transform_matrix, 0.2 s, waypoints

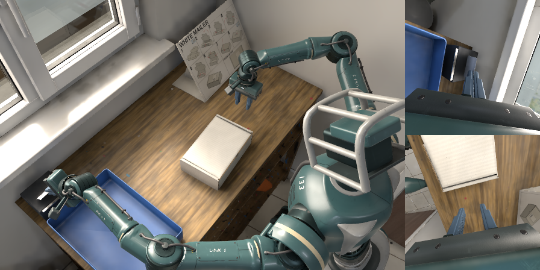R 483 -183 146, 1 0 -100, 99 11 1, 35. L 719 499 163, 72 25 -65, 66 2 75, 0. Base. Camera 16 599 1185, 38 -45 -81, -76 -65 0
right matrix: -0.111 0.994 0.012 0.483 0.994 0.112 -0.004 -0.183 -0.005 0.011 -1.000 0.146; gripper: 0.035
left matrix: -0.204 0.662 0.721 0.719 0.967 0.022 0.253 0.499 0.151 0.749 -0.645 0.163; gripper: 0.000
base: 0.000 0.000 0.000

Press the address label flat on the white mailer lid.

left matrix: -0.204 0.659 0.724 0.701 0.968 0.027 0.249 0.481 0.145 0.752 -0.644 0.188
